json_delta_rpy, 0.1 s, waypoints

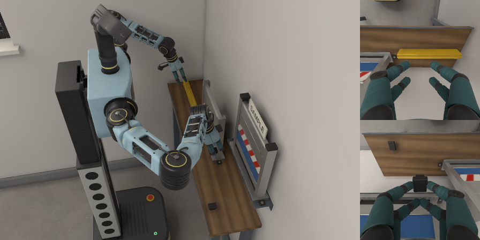R 431 -201 251, 35 0 -94, -1 100 0, 21, tips 19 -18 131, 19 19 131, -19 6 126, -19 -6 126. L 391 377 192, 32 0 -95, -1 100 0, 38, tips 19 27 131, 19 -27 131, -19 -28 131, -19 27 131. Base. Camera 125 -1087 1309, 12 71 -69, 98 -19 -1

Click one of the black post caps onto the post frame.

{"right": {"position": {"x": 11.0, "y": 55.4, "z": 39.8}, "rotation": {"roll": -0.3, "pitch": 0.4, "yaw": 0.1}, "grip": 0.05, "thumb": {"thumb_x": 0.0, "thumb_y": 13.2, "thumb_z": -5.0}, "index": {"index_x": 0.0, "index_y": -24.2, "index_z": -10.9}, "middle": {"middle_x": 0.0, "middle_y": -7.1, "middle_z": -3.8}, "ring": {"ring_x": 0.0, "ring_y": 7.1, "ring_z": -3.8}}, "left": {"position": {"x": -0.1, "y": -0.2, "z": 0.1}, "thumb": {"thumb_x": 0.0, "thumb_y": -0.8, "thumb_z": 0.0}, "index": {"index_x": 0.0, "index_y": 0.2, "index_z": -0.1}, "middle": {"middle_x": 0.0, "middle_y": -0.2, "middle_z": 0.0}, "ring": {"ring_x": 0.0, "ring_y": -0.9, "ring_z": -0.1}}, "base": {"forward": 0.0, "left": 0.1, "turn_left": 0.0}}
